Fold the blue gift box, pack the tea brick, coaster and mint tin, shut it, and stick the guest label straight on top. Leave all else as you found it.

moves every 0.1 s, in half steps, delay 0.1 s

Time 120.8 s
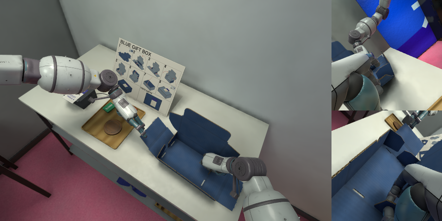C553 R566720328519597514418508556000t524544632i528563634m508556574e593653199 L475704370525595483430530565077t509472652i530340630m506410655e364604352

L554496474497518488500m500496501
L556500472497518490500m500492502e543512511
L556498472499518490500m500489503
L554494472501516490500m500489502
L550490471501514490500m500494501
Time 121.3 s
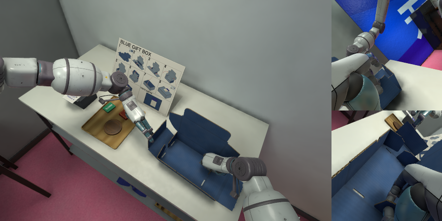C553 R566720328519597514418508556000t524544632i528563634m508556574e593653199 L487701363533591476445539574078t509472652i530340630m506407655e372608354

L548488471499512490500m500502499
L548490469499514488500m500506499
L550498470501514490500m500505499
L550502470503514490500
L552510470503514492500
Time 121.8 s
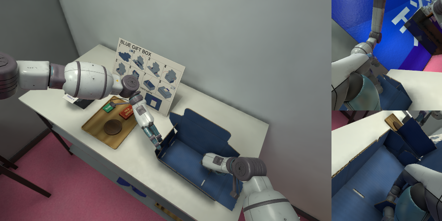C553 R566720328519597514418508556000t524544632i528563634m508556574e593653199 L499698354539588472459544580077t509472652i530340630m506408655e380611356

L548514471504514494500
L533512480504510496500
L517508493
hold
hold
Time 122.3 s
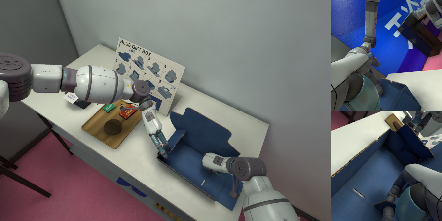C553 R566720328519597514418508556000t524544632i528563634m508556574e593653199 L508699348541587471469543585076t509472652i530340630m506411654e388613356

R504534496 L508512501500500502500
R504522498498500504500 L514516497502502504500e518494503
R504510500 L516520495504502506500
R506502500 L514518495504502504500
R506502502 L508514495
